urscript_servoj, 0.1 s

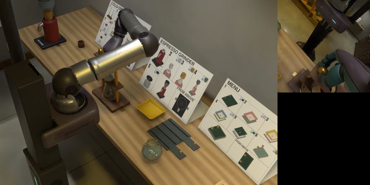R joints 10 77 79 82 -46 103 -126, 416 219 290, 0 0 -100, -96 -28 0, 19, tips 15 28 124, 24 62 126, 6 61 125, -10 40 64, -21 40 58. Torso joints 824. Base. Camera -359 -1049 1377, 44 61 -65, 81 -59 0
servoj([0.1787, 1.3520, 1.3719, 1.4333, -0.8088, 1.7944, -2.1924])
rq_move(205)
set_thumb([0.015, 0.028, 0.124])
set_index([0.024, 0.062, 0.126])
set_middle([0.006, 0.061, 0.125])
set_ring([-0.010, 0.040, 0.064])
set_little([-0.021, 0.040, 0.058])
set_torso([0.824])
set_base([0.000, 0.000, 0.0000])

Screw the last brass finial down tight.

servoj([0.2522, 1.3446, 1.3687, 1.4656, -0.7348, 1.6650, -1.9969])
rq_move(245)
set_thumb([0.016, 0.040, 0.121])
set_index([0.023, 0.055, 0.124])
set_middle([0.006, 0.056, 0.123])
set_ring([-0.010, 0.040, 0.061])
set_little([-0.020, 0.040, 0.056])
set_base([0.000, 0.000, -0.0001])
